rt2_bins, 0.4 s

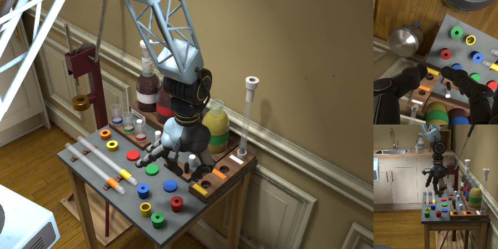R 517 -212 196, 0 0 -100, -11 99 0, 23, tips 0 -27 175, 30 121 160, 0 19 177, -30 121 160. Camera -108 -548 935, 68 37 -63, 49 -87 1

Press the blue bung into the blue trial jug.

0 132 167 111 127 129 131 216 128 128 128 128 127 130 128 128 128 128 127 130
